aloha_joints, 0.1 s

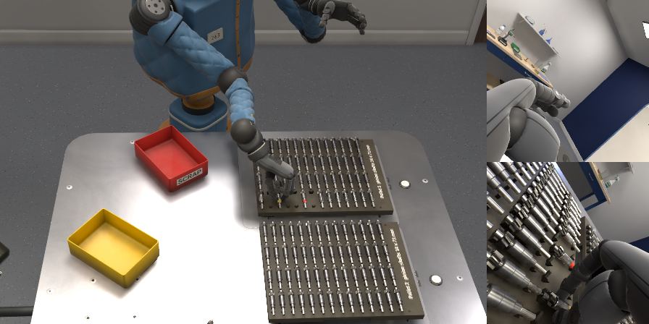R joints 59 -21 55 82 164 74 94, 666 -342 53, 28 -28 -92, 85 52 10, 3, tips 16 30 124, 24 55 125, 6 44 72, -13 40 64. L joints 40 20 -31 139 -6 -74 118, 516 93 362, 66 -75 -2, -75 -65 -12, 96, tips 17 13 122, 29 -106 124, 6 -107 125, -18 -107 121. Torso joints 397. Camera 1407 -1407 1411, -46 56 -69, 75 67 4
[0.694, 0.353, -0.538, 2.422, -0.100, -1.286, 2.055, 1.00, 0.017, 0.013, 0.122, 0.029, -0.106, 0.124, 0.006, -0.107, 0.125, -0.018, -0.107, 0.121, 1.033, -0.362, 0.961, 1.434, 2.870, 1.299, 1.645, 0.03, 0.016, 0.030, 0.124, 0.024, 0.055, 0.125, 0.006, 0.044, 0.072, -0.013, 0.040, 0.064, 0.397]

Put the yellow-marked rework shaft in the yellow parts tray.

[0.695, 0.353, -0.538, 2.421, -0.100, -1.286, 2.055, 1.00, 0.017, 0.013, 0.122, 0.029, -0.106, 0.124, 0.006, -0.107, 0.125, -0.018, -0.107, 0.121, 1.032, -0.361, 0.961, 1.432, 2.870, 1.297, 1.644, 0.00, 0.017, 0.038, 0.122, 0.023, 0.048, 0.123, 0.006, 0.044, 0.069, -0.013, 0.040, 0.061, 0.397]
